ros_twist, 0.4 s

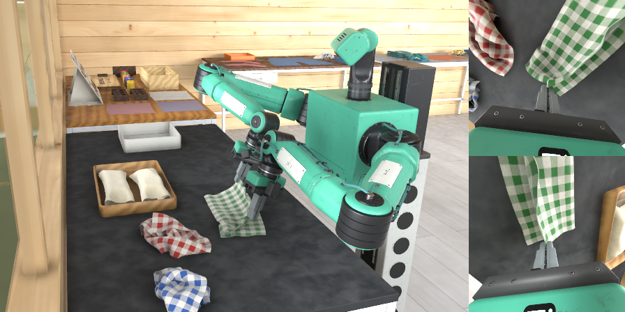R 409 -98 62, 33 -16 -93, 93 -7 35, 2. L 455 159 62, 31 -2 -95, -90 -33 -29, 2. Base. Camera 896 1266 649, -31 -89 -33, -95 32 2

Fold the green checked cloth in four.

right_twist: {linear: {x: -0.013, y: 0.000, z: -0.020}, angular: {x: 0.00, y: -0.04, z: -0.01}}
right_gripper: {position: 0.000}
left_twist: {linear: {x: -0.013, y: -0.003, z: -0.020}, angular: {x: 0.05, y: -0.02, z: -0.07}}
left_gripper: {position: 0.000}
cmd_vel: {linear: {x: 0.000, y: 0.000}, angular: {z: 0.000}}
